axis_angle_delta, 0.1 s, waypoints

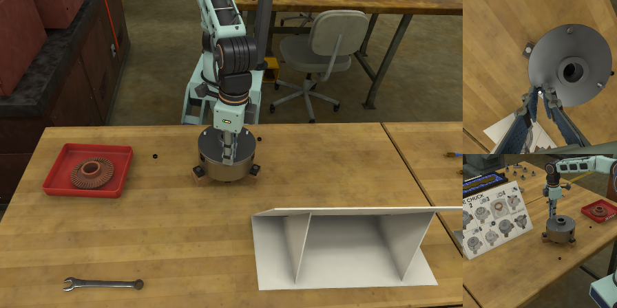R 537 116 1000, 0 0 -100, -99 11 0, 12. Base. Camera 1079 175 1583, -68 -7 -73, -16 99 6

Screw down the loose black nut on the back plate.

position: 0.1 0.0 0.1; rotation: 0.00 0.00 -1.00 5.8; gripper: 0.0
